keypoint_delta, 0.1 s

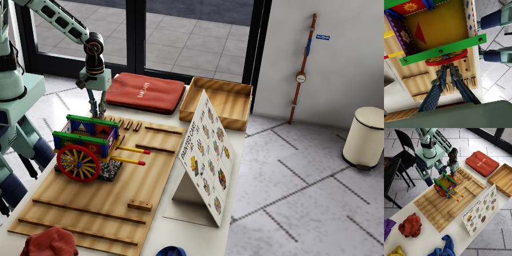R -286 900 1351, 0 100 0, -98 0 20, 11. Base. Camera 1070, 4 57 82, 100 -7 0

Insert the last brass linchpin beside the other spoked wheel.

R500504500489500502511500498 B500500500
